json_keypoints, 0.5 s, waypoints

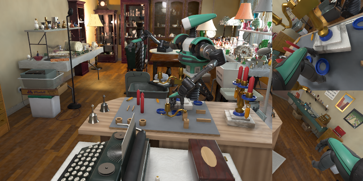R 500 -232 321, 26 5 -96, 95 17 26, 40, tips 15 19 124, 24 74 125, 6 74 126, -10 40 65, -21 39 60. L 341 567 56, 0 0 -100, -30 96 0, 82, tips 15 1 125, 24 -95 125, 6 -97 125, -10 -41 65, -22 -39 59. Base. Camera 836 1779 609, -17 -93 -32, -98 18 0
{"right": {"points": [469.1, -238.4, 436.5, 471.5, -236.9, 312.8, 528.4, -226.8, 328.6], "thumb": [14.8, 19.2, 124.4], "index": [23.7, 74.0, 125.4], "middle": [6.2, 74.2, 125.6], "ring": [-9.6, 40.4, 65.5], "little": [-21.4, 39.1, 59.6]}, "left": {"points": [341.8, 566.4, 175.5, 326.3, 615.5, 55.7, 356.7, 517.8, 55.4], "thumb": [14.9, 1.3, 124.6], "index": [23.9, -94.9, 125.5], "middle": [6.0, -97.2, 125.3], "ring": [-10.1, -40.5, 65.5], "little": [-21.6, -38.9, 59.1]}, "base": [0.0, 0.0, 0.000]}

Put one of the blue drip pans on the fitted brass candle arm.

{"right": {"points": [469.2, -238.5, 436.4, 471.3, -237.1, 312.7, 528.6, -226.8, 328.6], "thumb": [14.9, 18.6, 124.4], "index": [23.7, 74.7, 125.3], "middle": [6.1, 74.9, 125.6], "ring": [-9.6, 40.4, 65.6], "little": [-21.2, 39.2, 59.6]}, "left": {"points": [342.5, 566.4, 162.7, 327.0, 615.7, 42.8, 357.4, 517.5, 42.5], "thumb": [14.9, 2.8, 124.8], "index": [24.0, -95.2, 125.7], "middle": [6.0, -95.5, 125.2], "ring": [-10.2, -40.5, 65.4], "little": [-21.3, -38.9, 59.1]}, "base": [0.2, 0.0, 0.000]}
